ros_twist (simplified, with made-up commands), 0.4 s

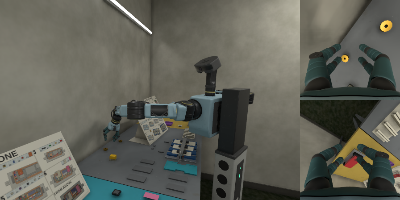R 314 -478 160, 16 -7 -98, 43 90 0, 34, tips 19 -25 131, 19 25 131, -19 25 131, -19 -25 131. L 570 422 74, 36 11 -92, -36 -90 -25, 41, tips 19 29 131, 19 -29 131, -19 -30 131, -19 30 132. Base. Camera -434 984 521, 72 -68 -15, -69 -73 2

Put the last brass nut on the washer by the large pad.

right_twist: {linear: {x: 0.000, y: 0.000, z: 0.000}, angular: {x: 0.00, y: 0.00, z: 0.00}}
right_gripper: {position: 0.034}
right_thumb: {thumb_x: 0.000, thumb_y: 0.000, thumb_z: 0.000}
right_index: {index_x: 0.000, index_y: 0.000, index_z: 0.000}
right_middle: {middle_x: 0.000, middle_y: 0.000, middle_z: 0.000}
right_ring: {ring_x: 0.000, ring_y: 0.000, ring_z: 0.000}
left_twist: {linear: {x: 0.039, y: -0.131, z: 0.002}, angular: {x: 0.02, y: 0.55, z: -0.90}}
left_gripper: {position: 0.040}
left_thumb: {thumb_x: 0.000, thumb_y: -0.003, thumb_z: 0.000}
left_index: {index_x: 0.000, index_y: 0.003, index_z: 0.000}
left_middle: {middle_x: 0.000, middle_y: 0.000, middle_z: 0.000}
left_ring: {ring_x: 0.000, ring_y: -0.002, ring_z: 0.000}
cmd_vel: {linear: {x: 0.000, y: 0.000}, angular: {z: 0.000}}
